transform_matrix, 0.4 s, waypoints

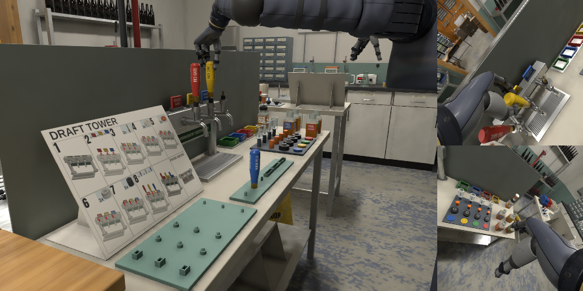R 420 -380 1226, 0 0 -100, 100 0 0, 96, tips 15 -12 123, 21 106 124, 4 106 125, -13 107 122, -28 104 102. L 658 288 1201, -3 0 -100, -100 1 3, 24, tips 15 -26 124, 24 -64 125, 6 -66 125, -10 -41 57, -22 -41 52. Base. Camera -282 1060 1233, 73 -63 -26, -65 -76 0
right matrix: 0.000 1.000 0.000 0.420 1.000 0.000 0.001 -0.380 0.001 0.000 -1.000 1.226; gripper: 0.096; thumb: 0.015 -0.012 0.123; index: 0.021 0.106 0.124; middle: 0.004 0.106 0.125; ring: -0.013 0.107 0.122; little: -0.028 0.104 0.102
left matrix: -0.008 -1.000 -0.030 0.658 -1.000 0.008 0.003 0.288 -0.002 0.030 -1.000 1.201; gripper: 0.024; thumb: 0.015 -0.026 0.124; index: 0.024 -0.064 0.125; middle: 0.006 -0.066 0.125; ring: -0.010 -0.041 0.057; little: -0.022 -0.041 0.052
base: 0.000 0.000 0.000

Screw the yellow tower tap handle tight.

right matrix: 0.000 1.000 -0.001 0.420 1.000 0.000 0.000 -0.379 0.000 -0.001 -1.000 1.226
left matrix: -0.707 -0.707 -0.018 0.658 -0.707 0.707 0.015 0.287 0.002 0.024 -1.000 1.201; gripper: 0.009; thumb: 0.016 -0.041 0.120; index: 0.022 -0.055 0.123; middle: 0.006 -0.058 0.123; ring: -0.011 -0.042 0.056; little: -0.021 -0.041 0.052
